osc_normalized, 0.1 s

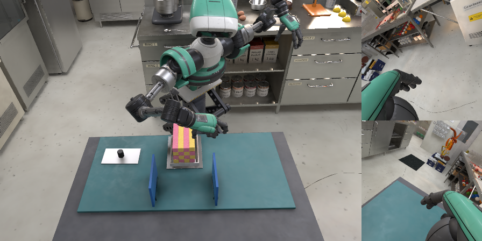R 483 -401 194, -6 26 -96, 58 79 17, 96, tips 15 -11 123, 24 104 125, 6 104 125, -10 40 66, -21 39 59. L 337 312 249, 0 0 -100, -100 0 0, 96, tips 15 12 123, 21 -106 124, 4 -106 125, -13 -107 122, -28 -104 102. Base. Camera 1005 -956 933, -58 47 -66, 66 75 -5

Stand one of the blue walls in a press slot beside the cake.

[0.036, 0.000, 0.013, -0.031, 0.003, -0.009, -1.00, 0.000, 0.000, 0.000, 0.000, 0.000, 0.000, 0.000, 0.000, 0.000, 0.000, 0.000, 0.000, 0.000, 0.000, 0.000, 0.000, 0.000, 0.000, 0.000, 0.000, 0.000, -1.00, 0.000, 0.000, 0.000, 0.000, 0.000, 0.000, 0.000, 0.000, 0.000, 0.000, 0.000, 0.000, 0.000, 0.000, 0.000, 0.000, 0.000, 0.000]
